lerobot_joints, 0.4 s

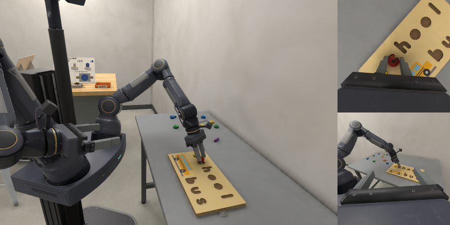R joints 25 -16 -22 131 56 86 50, 295 -225 293, 51 84 -17, 86 -52 4, 110. L joints 19 46 36 98 111 -37 32, 573 124 45, 40 -17 -90, -40 -92 0, 32. Torso joints 505. Base. Camera 581 -654 558, -21 91 -36, 97 24 5
{"right_j1.pos": 24.9, "right_j2.pos": -16.3, "right_j3.pos": -22.2, "right_j4.pos": 130.5, "right_j5.pos": 55.6, "right_j6.pos": 85.6, "right_j7.pos": 50.1, "right_grip.pos": 100, "left_j1.pos": 18.7, "left_j2.pos": 46.0, "left_j3.pos": 36.3, "left_j4.pos": 98.2, "left_j5.pos": 110.5, "left_j6.pos": -37.3, "left_j7.pos": 31.8, "left_grip.pos": 29, "t1.pos": 504.9, "forward.pos": 0.0, "left.pos": 0.0, "turn_left.pos": 0.0}

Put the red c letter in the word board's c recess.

{"right_j1.pos": 24.9, "right_j2.pos": -16.2, "right_j3.pos": -22.2, "right_j4.pos": 130.5, "right_j5.pos": 55.6, "right_j6.pos": 85.6, "right_j7.pos": 50.1, "right_grip.pos": 100, "left_j1.pos": 18.1, "left_j2.pos": 47.5, "left_j3.pos": 35.1, "left_j4.pos": 97.4, "left_j5.pos": 109.0, "left_j6.pos": -36.3, "left_j7.pos": 32.7, "left_grip.pos": 0, "t1.pos": 504.8, "forward.pos": 0.1, "left.pos": -0.1, "turn_left.pos": 0.0}
